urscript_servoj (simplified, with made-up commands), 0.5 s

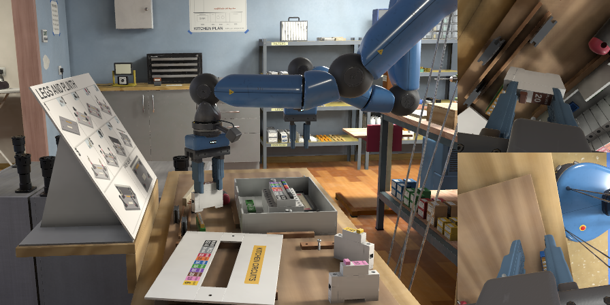R joints 2 -9 123 0 -113 92, 364 -226 116, 0 0 -100, -100 7 0, 29. L joints -8 38 54 0 -91 -51, 644 134 93, 0 0 -100, -86 -52 0, 41. Torso joints 806. Base. Camera 645 1301 414, -4 -98 -20, -100 5 -1
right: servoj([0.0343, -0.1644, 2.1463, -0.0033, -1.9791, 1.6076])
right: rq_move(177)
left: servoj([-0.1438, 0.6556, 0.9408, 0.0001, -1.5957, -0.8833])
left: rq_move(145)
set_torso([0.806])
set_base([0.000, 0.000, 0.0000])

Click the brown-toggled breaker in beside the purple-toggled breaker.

left: servoj([-0.1977, 0.5160, 1.2902, 0.0031, -1.8055, -0.1439])
left: rq_move(171)
set_base([0.000, 0.000, -0.0004])
